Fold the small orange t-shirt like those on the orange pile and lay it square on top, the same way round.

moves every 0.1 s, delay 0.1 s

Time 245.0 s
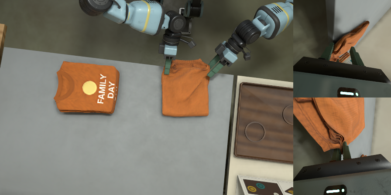C584 R522797308492560421494420440007e457728355 L565794308444556439493423436048e659770384

L495501492
L495502492
L496502492500500500497
L497500493
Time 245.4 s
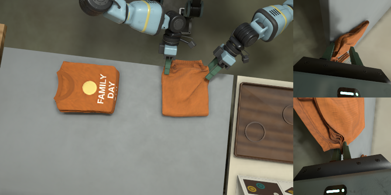C584 R522797308492560421494420440007e458728355 L563794305444556439493423436045e657771383

L497500494
L498501495
L499501496
hold
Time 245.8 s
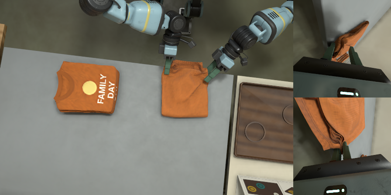C584 R522797308492560421494420440007e458728355 L562794302444555439493423436045e655772381

hold
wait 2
L498499499500500500497
L496499499499501501492e499498497
L497499499
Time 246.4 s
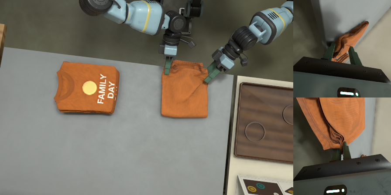C584 R522797308492560421494420440007e458728355 L562794302444555439493423436042e655772380

L499500499499500500493
L499502501
L500503503500500500490
L500503503500500500490
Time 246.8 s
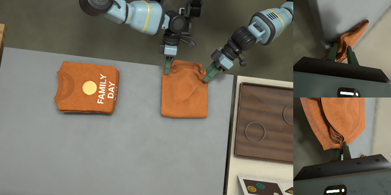C584 R522797308492560421494420440007e458728355 L561795302443554438493422438030e654772380

L500504503500500500494
L500504503
L501503502500500500493
L501503502500500500493
